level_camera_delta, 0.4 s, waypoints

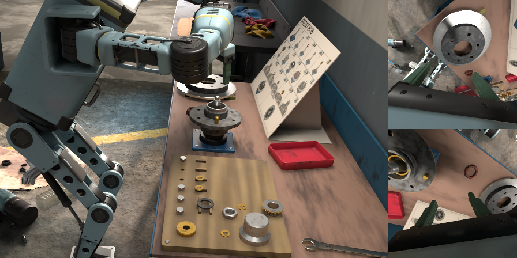R 114 497 1400, 9 99 13, -64 -4 76, 73. L 68 491 1758, -13 92 -38, 71 -18 -68, 100. Base. Camera 654, 3 45 89, 100 -7 0

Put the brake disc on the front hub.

R501514549507468495527 L505518523502467507500 B500500500
